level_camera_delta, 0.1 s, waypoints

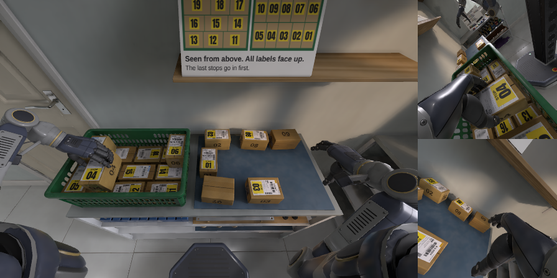R 387 469 278, 0 97 24, 0 -24 97, 96, tips 15 -15 122, 21 107 123, 4 109 124, -12 109 120, -28 106 101. L -435 522 311, 1 100 0, -100 1 -1, 75, tips 16 -5 125, 21 -95 126, 4 -95 125, -13 -95 122, -28 -93 108. Base. Head 0 50. Camera 748, 0 77 64, 100 0 0

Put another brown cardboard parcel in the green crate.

R501500499t500500500i500501501m500499501r500500500l500501500 L500543500500500500485t499476498i500511502m500510500r500503501l500499500 B500500500 E501500
